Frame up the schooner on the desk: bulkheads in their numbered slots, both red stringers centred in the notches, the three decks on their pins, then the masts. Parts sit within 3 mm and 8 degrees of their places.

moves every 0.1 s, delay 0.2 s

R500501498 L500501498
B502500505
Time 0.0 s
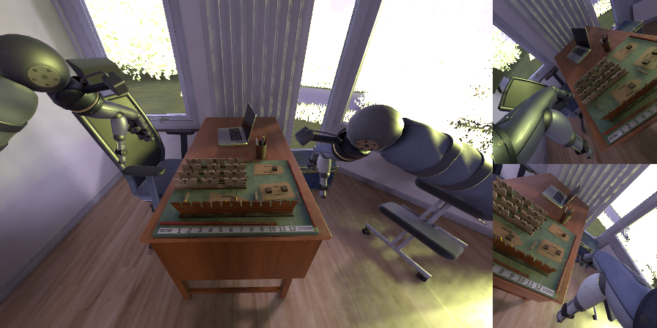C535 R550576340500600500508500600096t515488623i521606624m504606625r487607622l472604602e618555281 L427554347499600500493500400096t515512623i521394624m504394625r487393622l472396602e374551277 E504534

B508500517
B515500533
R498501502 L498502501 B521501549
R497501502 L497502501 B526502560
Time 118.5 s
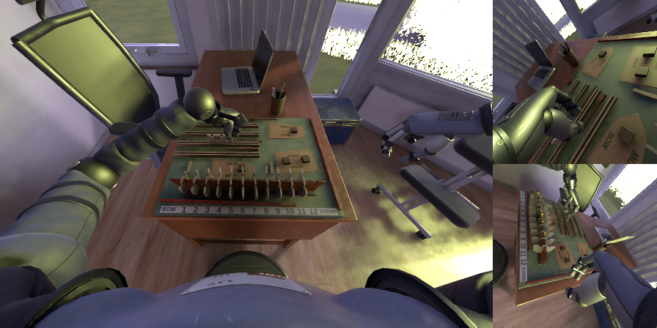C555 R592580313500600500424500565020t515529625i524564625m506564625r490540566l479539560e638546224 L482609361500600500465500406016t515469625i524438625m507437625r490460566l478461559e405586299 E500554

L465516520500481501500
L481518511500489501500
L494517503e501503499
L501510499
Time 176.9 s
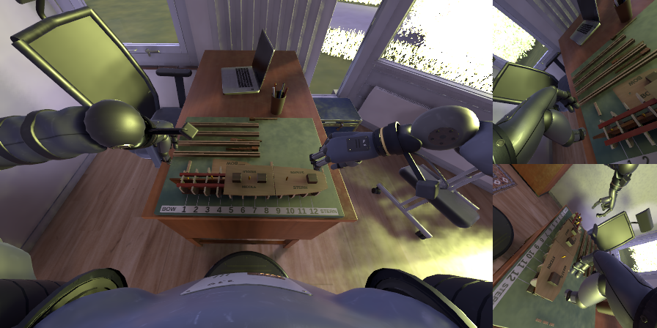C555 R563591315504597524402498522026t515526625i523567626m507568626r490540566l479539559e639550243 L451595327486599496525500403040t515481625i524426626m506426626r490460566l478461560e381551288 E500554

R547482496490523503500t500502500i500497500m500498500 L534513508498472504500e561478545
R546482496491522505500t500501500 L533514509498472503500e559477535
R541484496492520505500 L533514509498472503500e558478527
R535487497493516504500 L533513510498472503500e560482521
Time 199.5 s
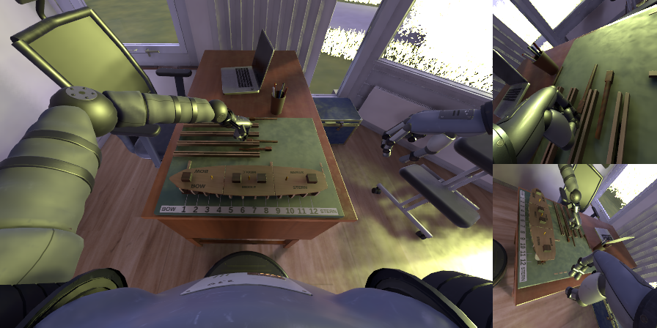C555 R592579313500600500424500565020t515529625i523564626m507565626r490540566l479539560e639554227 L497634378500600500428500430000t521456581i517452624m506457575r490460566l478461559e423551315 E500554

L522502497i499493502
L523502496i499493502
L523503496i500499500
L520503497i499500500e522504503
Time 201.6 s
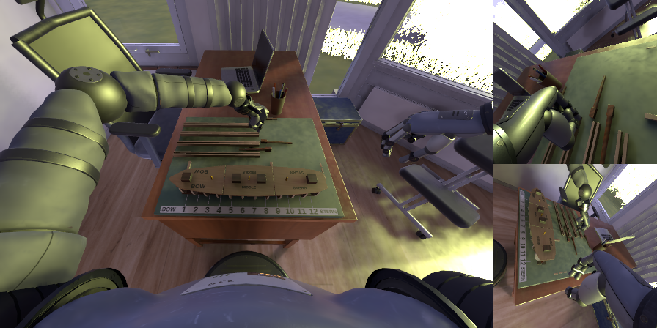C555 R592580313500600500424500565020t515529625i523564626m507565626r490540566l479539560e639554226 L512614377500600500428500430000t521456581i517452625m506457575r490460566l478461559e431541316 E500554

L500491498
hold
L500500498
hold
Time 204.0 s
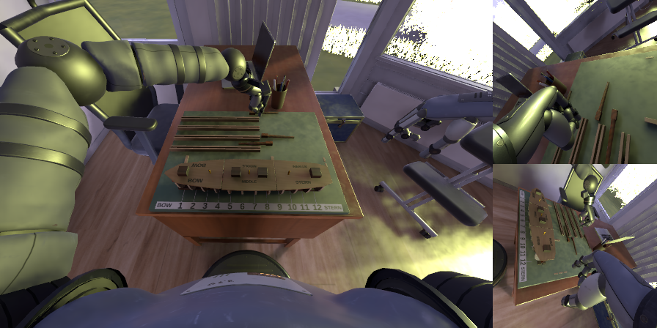C555 R592571313500600500424500565061t515496625i519601626m506544584r490540566l479539560e639552229 L512599377500600500428500430000t521456581i517452625m506457575r490460566l478461559e430533314 E500554

Rm500500497
R500501499t500502501i499498501
R495503505499502501500t500511501i500490501m500500499 L500492498
R487506514498504502500t500512501i500488501 L499482498
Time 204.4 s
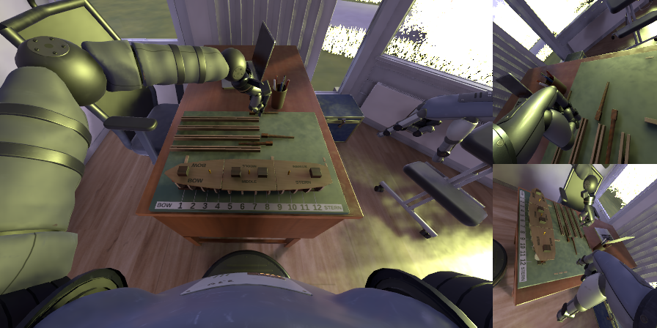C555 R592571313500600500424500565070t515489623i515603625m506544575r490540566l479539560e639552229 L512599377500600500428500430000t521456581i517452625m506457575r490460566l478461559e430533314 E500554

R477511528497506504500t500512501i500489500 L490474493
R468516540497509505500t500507500i500491499 L478471485
R462518545496511506500i500490500 L463476476
R460517546497512507500t500502498i500489500e491490555 L452485469500501500500e452489479
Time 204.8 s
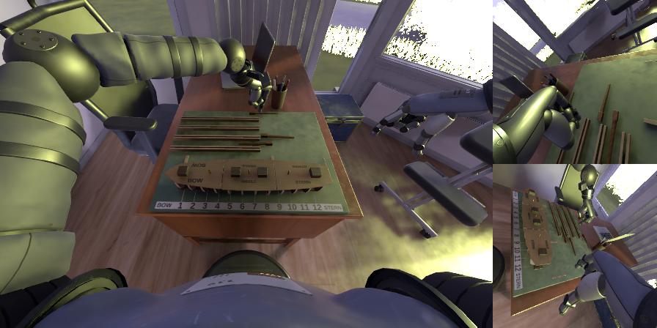C555 R585574322495600497429499571049t515503627i515589626m506543574r490540566l479539560e639549241 L509590375500600500428500430000t521456581i517452625m506457575r490460566l478461559e424528311 E500554

R461518547497512507500t500509499i500488500e487491554 L446490466e449493475
R462517547498512507500t500511500i500488500e483493554 L446491465500502501500e448499471
R461519547498512508500t500511500i500488500e479497554 L446492465e450504468
R461519548498512508500t500511500i500494500e476499552 L446493465499502500500e452507464
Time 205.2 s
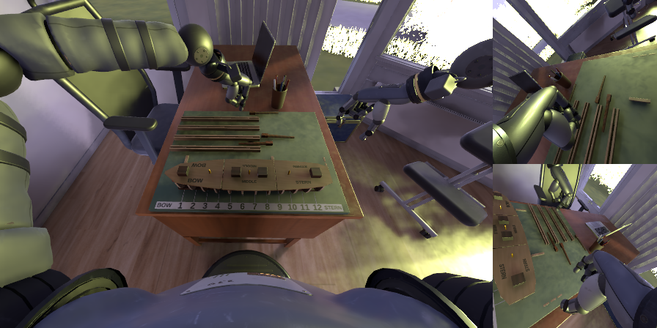C555 R568581343485599492442498582035t515509624i515575626m506543574r490540566l479539560e634546263 L489583362500600501428501431000t521456581i517452625m506457575r490460566l478461559e401523300 E500554

R461519547499512508500t500510500i500495500 L446492465
R461518547499512508500t500510500 L446492465499501501500
R462518547499512508500t500501500i500496499 L446492465499501501500
R462518547500512508500t501505499i501492498m500500498r500500498l500500499 L446492466499502501500
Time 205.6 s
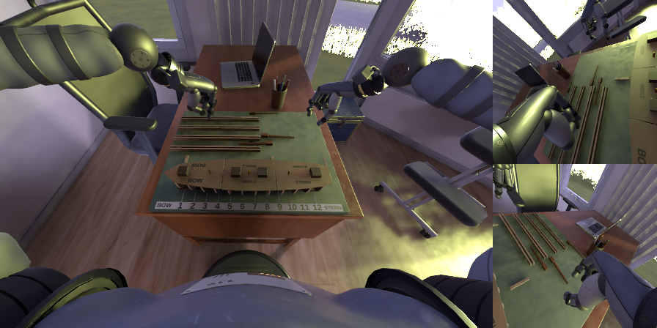C555 R551589363472596492458495590018t515522624i515566626m506543574r490540566l479539560e624546283 L466579348500600501426501433000t521456581i517452625m506457575r490460566l478461559e380527281 E500554

R462518547500512508500t500504500i500501500m500501500r500499500l501500500e459509542 L446492466e471521452
R462518547501512508500t500506499i500497499m500500499r500500499l500500499e455510539 L446492465499502500500e476523451
R462518547501512508500t501511497i501492497m500500497r500501498l500501498e452513537 L446491465e481526452
R461518546501512508500t500500501i499503500m500500501r500500501l500500501 L446491466
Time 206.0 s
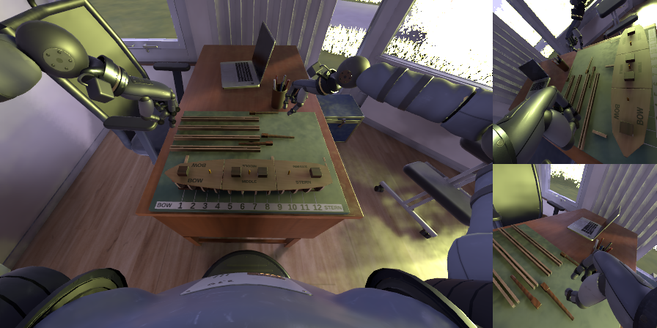C555 R532598387459591497476492597010t515529624i516562625m506544573r490540566l479539559e608549300 L440575332500600501425500434000t521456581i517452625m506457575r490460566l478461559e366537258 E500554

R462519546502512508500 L450492469499501501500
R464521544502511507500m500500502l500500501 L456494472499502501500
R472527534502509506500t500498500m500500501 L468495479
R482534521502507504500 L479497486
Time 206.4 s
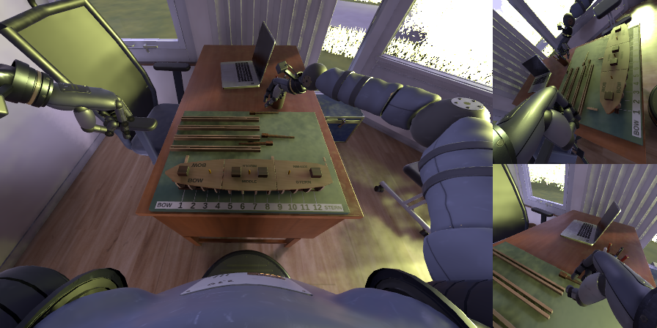C555 R515606407449586505493490599010t515529625i515564625m506544574r490540566l479539560e586557312 L419571319500600501424500436000t521456581i517452625m506457575r490460566l478461559e362550239 E500554

R492531510501504502500 L490499493
R499523502 L498499497
R502512498
L501500498500500500500
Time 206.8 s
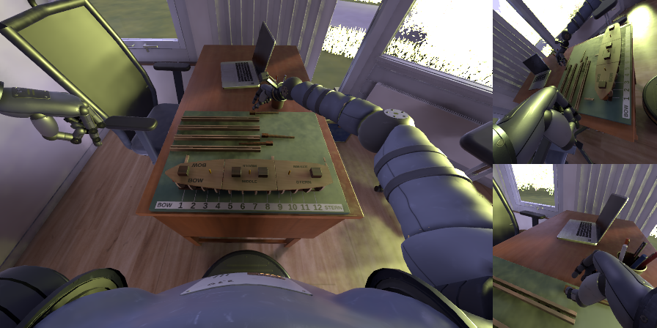C555 R509618414446584508499489599011t515528624i515565625m506544575r490540566l478539559e574566314 L413571315499600500423500436000t521456581i517452625m506457575r490460566l478461559e362553234 E500554

hold
L500501499
hold
hold
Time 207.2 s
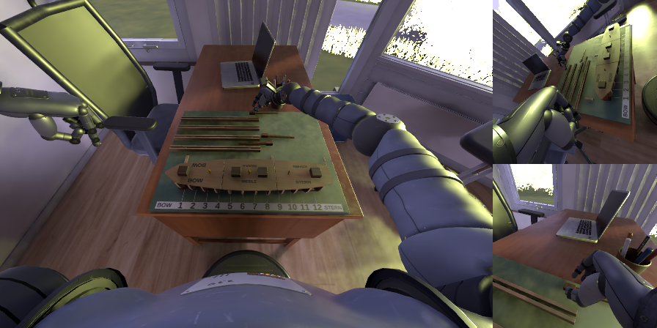C555 R509619414446584509499489599011t515528624i515565625m506544575r490540566l478539559e574567314 L413570315500600500423500436000t521456581i517452625m506457575r490460566l478461559e362553234 E500554

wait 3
R500499497
R500499496
hold
hold
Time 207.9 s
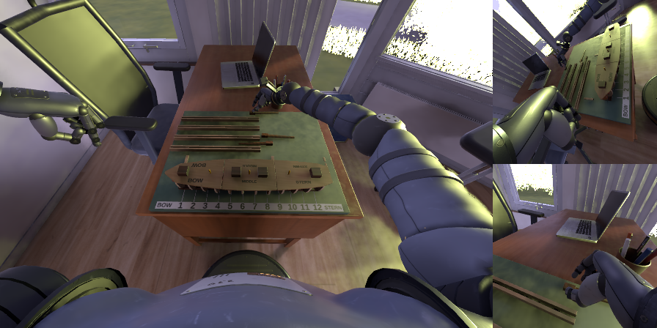C555 R509619414446584509499489599011t515528624i515565625m506544575r490540566l478539559e574566314 L413571315500600500423500436000t521456581i517452625m506457575r490460566l478461559e362553234 E500554

R501507497501499501500
R502515497501498501500t500505500i500498501
R502517497i500497501
R501512497t500505500i501496500
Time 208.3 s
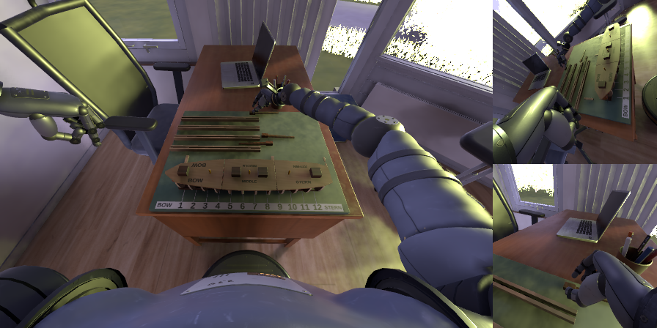C555 R510622414445583509498488599010t515529624i515565625m506544575r490540566l478539559e573569314 L413571315500600500423500436000t521456581i517452625m506457575r490460566l478461559e362553234 E500554

R499505496500500500500t500505500i501493500
hold
Rt499501499i500497499
Rt500507497i501491496m500500498r500501498l500500499
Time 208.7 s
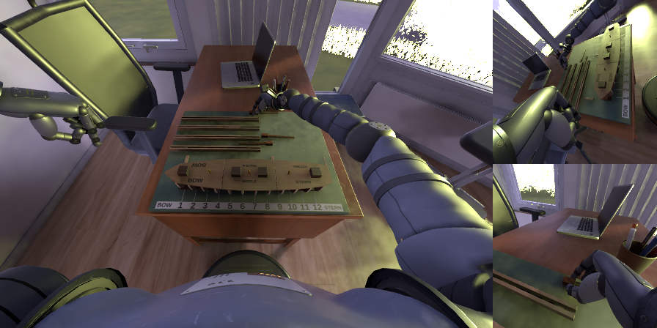C555 R510625414445583508498488599003t516535625i516561627m506544575r490540566l478539559e572572314 L413571315500600500423500436000t521456581i517452625m506457575r490460566l478461559e362553235 E500554

R500502496t501514495i502485494m500500497r500500497l501500497
Rt501517494i503484494m500500497r500500497
Rm500500497r500500497l501501497
Rm500500497r500500497
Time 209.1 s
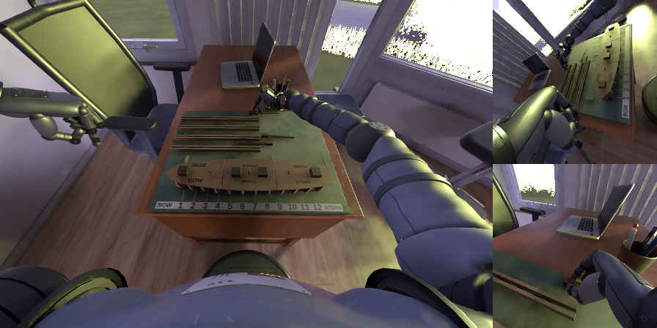C555 R510625414445583508497488599002t516535624i516559625m506544572r490540564l479539557e572572314 L413571315500600500423500436000t521456581i517452625m506457575r490460566l478461559e362553235 E500554

Rm500500497r500500497l500500498
Rm500500497r500500497l500500498
hold
Rt501515495m500500497r500501497l500501498
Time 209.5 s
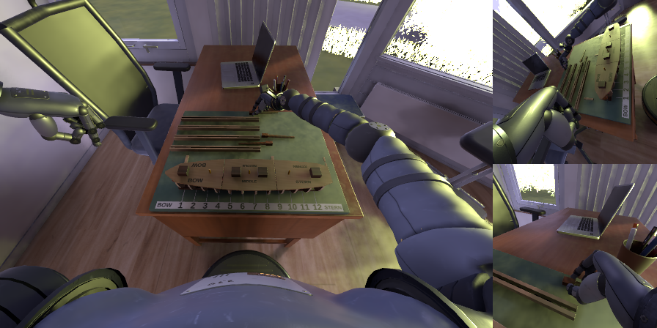C555 R510625414445583508497488599001t516535624i516559625m507544568r490540560l479540554e572572314 L413571315500600500423500436000t521456581i517452625m506457575r490460566l478461559e362553234 E500554

R501499497
R501491497m500500497l500501498e497494502
R500480496t501513496i502487495m500500497r499501499
R499464488t501508498i501492498r499501499l500501499
R500456477t501506498i500494498m500501499
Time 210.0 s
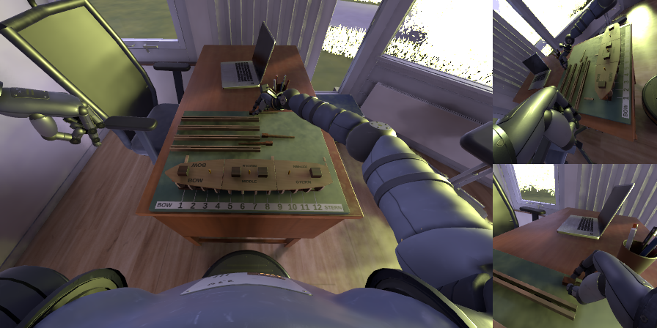C555 R510623414445583508497489599002t516535624i516559625m507544565r490541557l478541552e573568314 L413571315500600500423500436000t521456581i517452625m506457575r490460566l478461559e362553234 E500554

R501462462t501508498i500493498r500502499
R500476450t501510497i501490497e538472488
R499483443t501512496i502488496e535481486
R499483441t501514496i502486495e533489484
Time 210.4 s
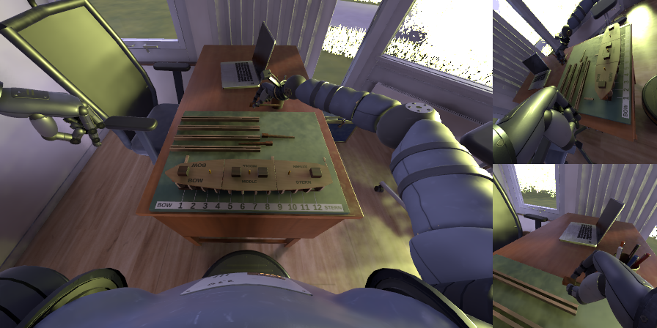C555 R510607403445583509498488599003t516535624i516559625m507545563r490543556l478542551e590554311 L413571315500600500423500436000t521456581i517452625m506457575r490460566l478461559e362553234 E500554

R499484444t502515495i503485494
R499486451t502516495i503484494
R499490464t502516494m500500499
R499494477
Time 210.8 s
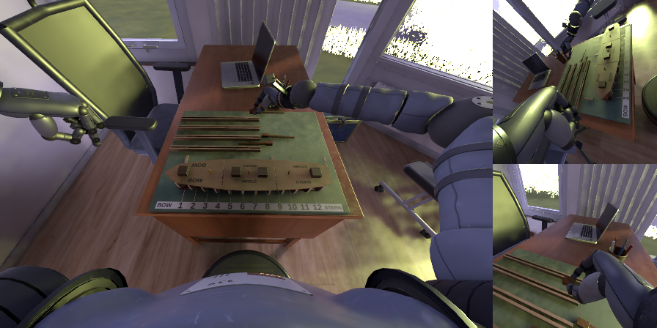C555 R509599380445583509498488599002t516535624i516559625m507545563r490543556l478542551e604551303 L413571315500600500423500436000t521456581i517452625m506457575r490460566l478461559e362553234 E500554

R499498488t502514495i502486495
Rt501509497i501491497
Rt501506498i500494498
Rm500500501
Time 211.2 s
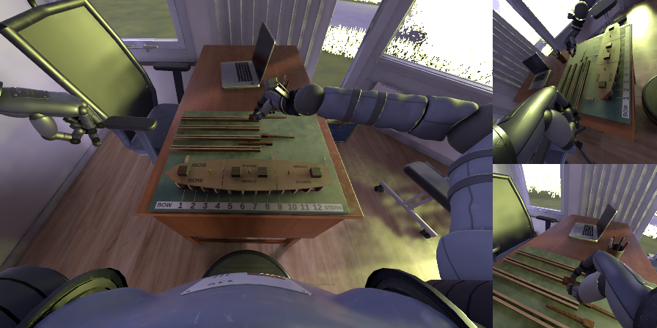C555 R509597371445583509498488599002t516535624i516559625m507545562r490543556l478542551e606551301 L413571315500600500423500436000t521456581i517452625m506457575r490460566l478461559e362553234 E500554

hold
hold
hold
R501502499
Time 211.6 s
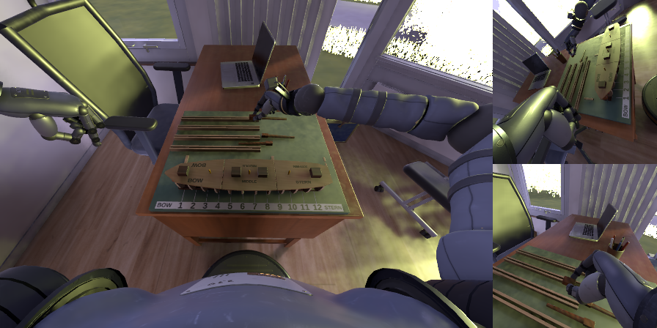C555 R509597371445583508498488599003t516535624i516560625m507545563r490543556l478542551e606551301 L413571315500600500423500436000t521456581i517452625m506457575r490460566l478461559e362553234 E500554

hold
hold
hold
hold
R500501499
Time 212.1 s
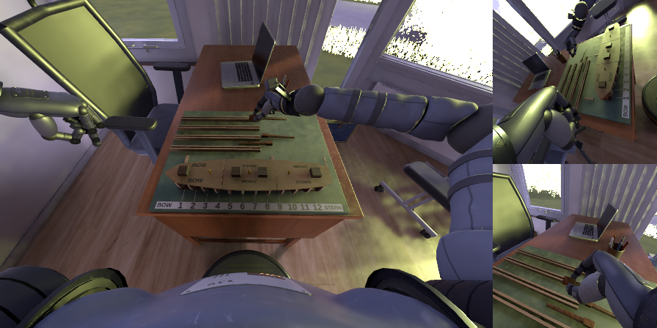C555 R509597372445583508498488599003t516535624i516560625m507545563r490543556l478542551e606551301 L413571315500600500423500436000t521456581i517452625m506457575r490460566l478461559e362553234 E500554

Re496496503 Le500494504
Re496495503 Le500492503
Re496496503 Le500490502
Re496498503 Le500490501
Re496497503 L501501499e500488501
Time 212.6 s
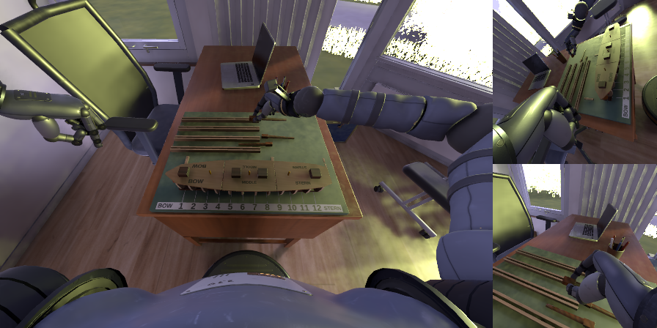C555 R509600372445583509498488599003t516535624i516560625m507545563r490543556l478542551e606552301 L413573315500600500423500436000t521456581i517452625m506457575r490460566l478461559e362554234 E500554

Re496496503 Le500486501
Re496495503 Le500485500
Re495495503 Le500485501
Re495495502 Le500485501
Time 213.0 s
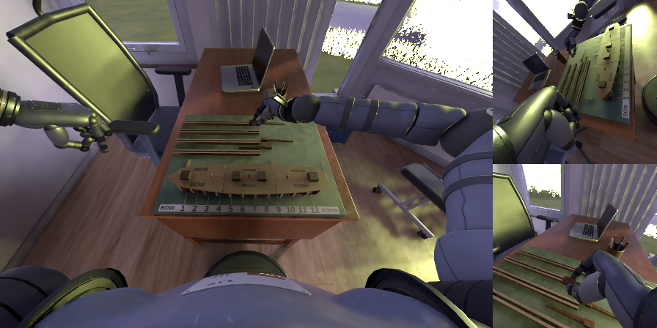C555 R509605372445583508498488599003t516535624i516560625m507545563r490543556l478542551e606555301 L413578315500600500423500436000t521456581i517452625m506457575r490460566l478461559e362555232 E500554

Re495494502 Le500482500
Re494493502 Le500478500
Re494493502 Le500476500
Re494492502 Le500476501
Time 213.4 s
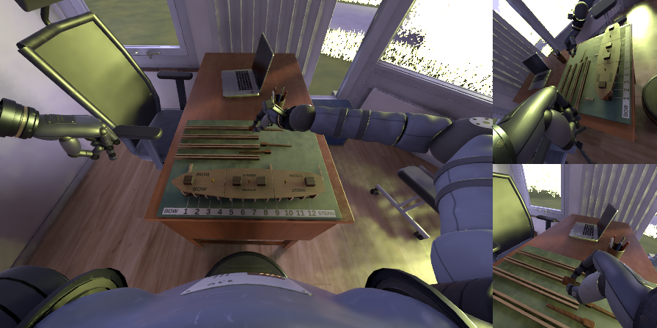C555 R509615371445583508498488599003t516535624i516560625m507545563r490543556l478542551e605562301 L413588315500600500423499436000t521456581i517452625m506457575r490460566l478461559e362559230 E500554

Re494492502 Le500476502
Re494493502 Le500476503
Re493494501 Le499477504
R501501499e493493501 Le499477505
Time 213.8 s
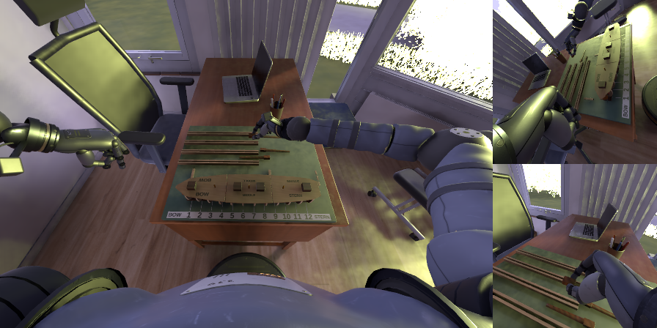C555 R509623371445583508498488599003t516535624i516560625m507545563r490543556l478542551e604566301 L413596315499600500423499436000t521456581i517452625m506457575r490460566l478461559e362558228 E500554

Re493493501 Le499475505
Re493493501 Le499475506
Re492493501 Le499476507
Re492493501 Le499475508
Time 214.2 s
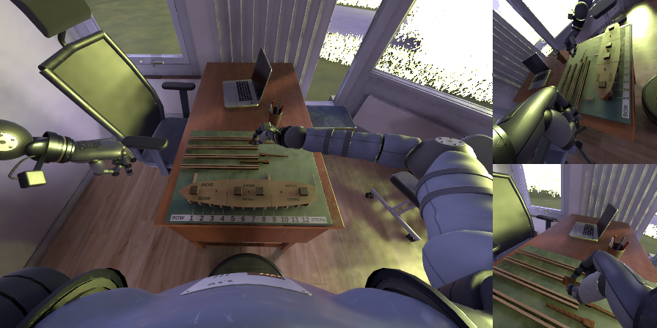C555 R509632371445583508498488599003t516535624i516560625m507545563r490543556l478542551e602572300 L413605315500600500423499436000t521456581i517452625m506457575r490460566l478461559e362558227 E500554

Re492493501 Le499475509
R500500498e492493501 Le499476510
Re491493501 Le499477510
Re491494500 Le499477511
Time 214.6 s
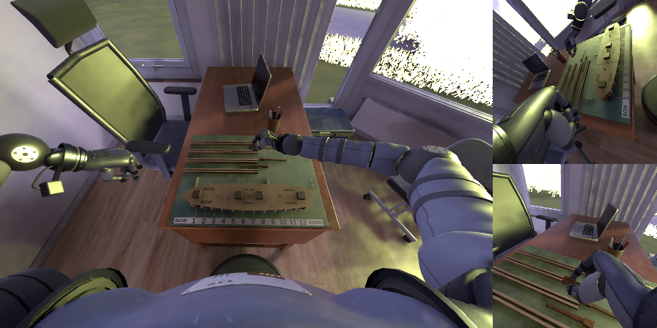C555 R509640371445583508497488599003t516535624i516560625m507545563r490543556l478542551e600578300 L413614315500600500423500436000t521456581i517452625m506457575r490460566l478461559e362558227 E500554

Re492495501 Le499480511
Re493496502 Le499484511
L501499498
Re494497502 Le499490510
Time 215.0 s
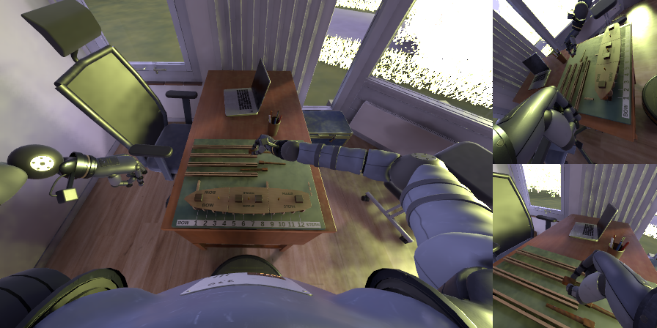C555 R509647371445583508497488599003t516535624i516560625m507545563r490543556l478542551e599582299 L413621315499600500423499436000t521456581i517452625m506457575r490460566l478461559e362557228 E500554

R501499499
hold
hold
hold
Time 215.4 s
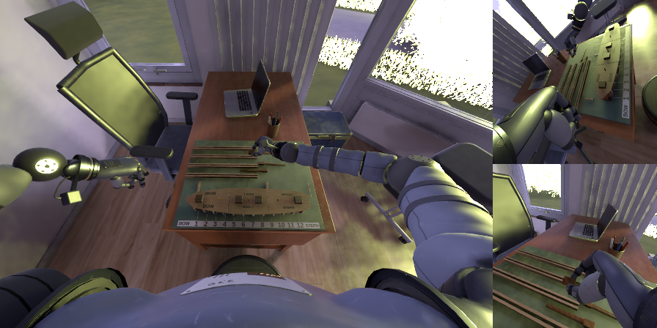C555 R509649371445583508498488599003t516535624i516560625m507545563r490543556l478542551e598583298 L413622315499600500423499436000t521456581i517452625m506457575r490460566l478461559e362558228 E500554

hold
R500492497500499499500
R499485495500498497500
R498487489500493492500
R496494482500488487500 L500500499
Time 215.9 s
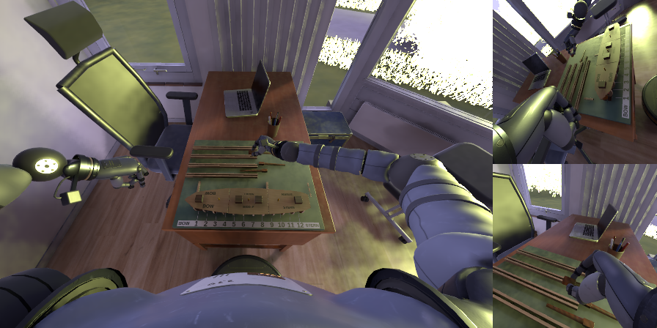C555 R509645370448585507495488599003t516535624i516560625m507545563r490543556l478542551e599580299 L413622315499600500423499436000t521456581i517452625m506457575r490460566l478461559e362558228 E500554

R496497479501485484500t500508498i501492498
R496499478502484482500
R496500477503485482500t500509497i501490497
R496500477504485483500t500507498i501492497e485475513
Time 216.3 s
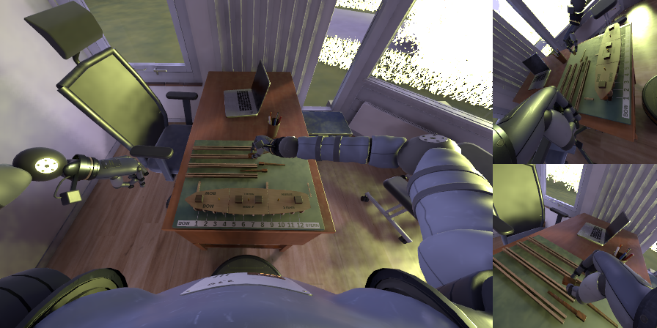C555 R508644363466594500474490596003t516535624i516560626m507545563r490543556l478542551e597568304 L413622315499600500423499436000t521456581i517452625m506457575r490460566l478461559e362558228 E500554

R495500476505484483500t501506498
R495500476506483483500t501508498i501491497
R496501475507483484500t501507498i501493498
R496500475509484485500t501508498i501493498
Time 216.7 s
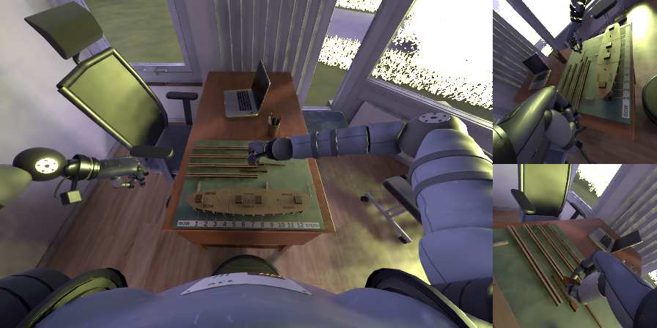C555 R507644353491600503450493586003t516534624i516559625m507545563r490543556l478542551e592559309 L413622315499600500423499436000t521456581i517452625m506457575r490460566l478461559e362558228 E500554

R496500475510484485500t501507498e486490507
R496501475510484486500i501493498e485491507
R497501475511484487500e486493506
R497502474512483487500
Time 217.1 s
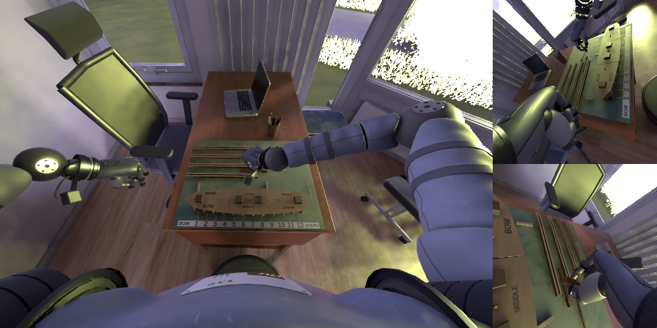C555 R506644342512597520427495568003t516535624i516559625m507545563r490543556l478542551e588555311 L413622315499600500423499436000t521456581i517452625m506457575r490460566l478461559e362558228 E500554

R497502475513483488500
R497502475514483489500e492510502
R498502474514483490500e497515500
R499502474515483491500e501519498
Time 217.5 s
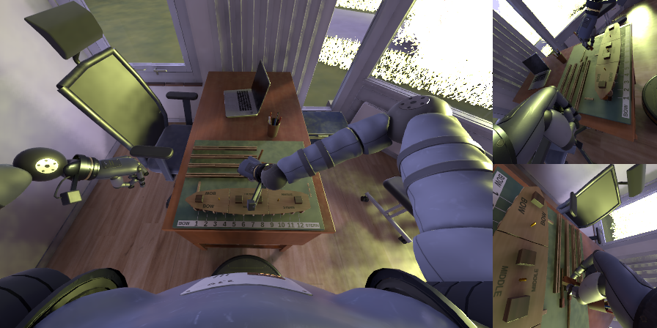C555 R505644334520589540413498549003t516535624i516559625m507545563r490543556l478542551e583556313 L413622315499600500423499436000t521456581i517452625m506457575r490460566l478461559e362558228 E500554

R499502474516483493500e507526494
R499503474516483494500e512532490
R500503475517483494500t500508498i501492498e513532488
R501503476517483495500t501507498i501493498e516530485
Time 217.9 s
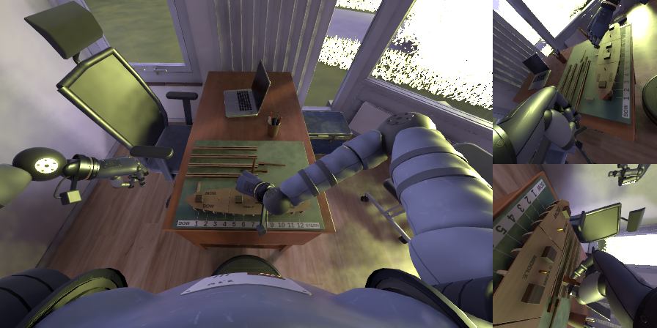C555 R504644324516575564403500525003t516535624i516559625m507545563r490543556l478542551e586567310 L413622315500600500423500436000t521456581i517452625m506457575r490460566l478461559e362558228 E500554

R501503479515485497500e517526484
R500503482512488498500t501508498i501492498e516520486
R500502487509491499500t500507498i501493498e513513489
R500502491507493500500e509509491
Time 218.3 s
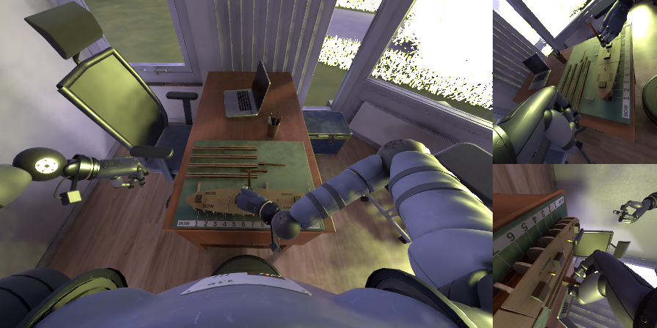C555 R503644315503556582400502502003t516535624i516560626m507545563r490543556l478542551e592579304 L413622315499600500423499436000t521456581i517452625m506457575r490460566l478461559e362558228 E500554

R501504495e508506493
R501506498e506507493
R501506500500500500500e505506494
R500505499e504505495
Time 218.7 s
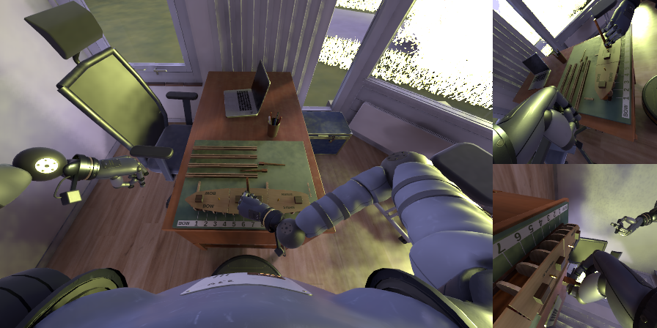C555 R503646314499553585400502497003t516535624i516560626m507545563r490543556l478542551e595584300 L413622315499600500423500436000t521456581i517452625m506457575r490460566l478461559e362558228 E500554

hold
hold
R501501499
hold
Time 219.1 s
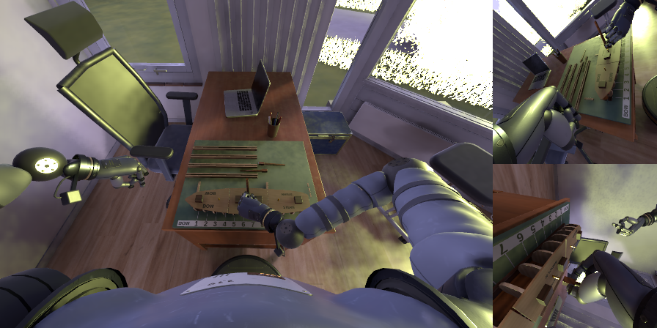C555 R503647314499553585400502497003t516535624i516560626m507545563r490543556l478542551e596586298 L413622315499600500423500436000t521456581i517452625m506457575r490460566l478461559e362558228 E500554

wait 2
R501503499502501503500t501506498r500500501l500499501
R501506500504503506500i501494498m500499501r500499501
R501508499503502505500t501505498m500499502r500499501
R501509499t501505499r500499501l501500501
R500510499i501495499r500500501
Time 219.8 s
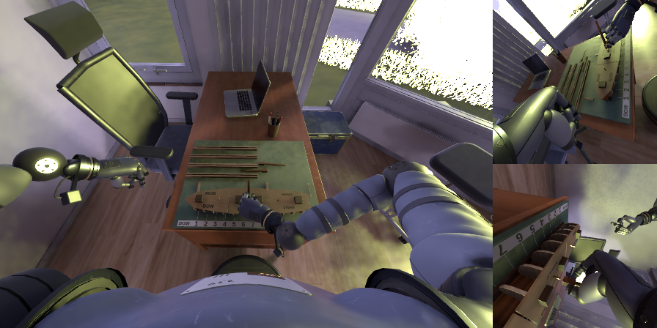C555 R503648314498550587400497500003t516535624i516559625m507545564r490543557l478541552e597589296 L413622315499600500423500436000t521456581i517452625m506457575r490460566l478461559e362558228 E500554

R500510499m500500501r500500501
R500509499l500499501
R501507499m500500501r500500501
R501504498
